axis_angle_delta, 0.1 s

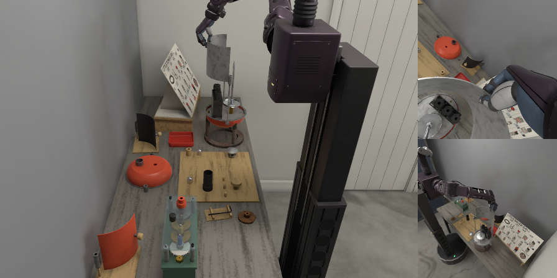R 293 -561 492, -25 -4 -97, 96 9 -25, 0, tips 13 33 104, 18 43 106, 4 42 105, -10 38 102, -23 40 91. Base. Camera 391 1040 983, -6 -85 -52, -100 6 3

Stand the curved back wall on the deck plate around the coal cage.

position: 0.1 0.1 -0.2; rotation: -0.02 1.00 0.04 0.5; thumb: 0.0 3.7 -2.5; index: -0.3 -2.6 -1.5; middle: 0.0 -1.2 -0.8; ring: 0.0 -0.3 -0.2; little: 0.0 0.0 0.0
base: 0.0 0.0 0.0
